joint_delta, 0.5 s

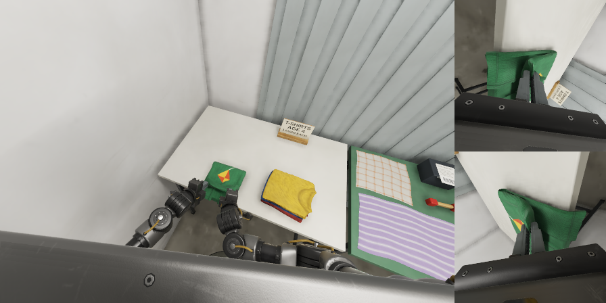R joints 16 0 -85 74 61 -49 -55, 448 28 52, 78 5 -63, -63 13 -77, 6. L joints -6 17 -29 96 -1 -33 -68, 474 151 51, 72 -29 -64, 63 -13 77, 5. Torso joints 915. Base. Head 6 54. Camera 123 8 822, 59 6 -81, 10 -99 0

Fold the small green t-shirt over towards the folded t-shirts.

R479452471388565578522499 L483512493457512628476499 B500500500
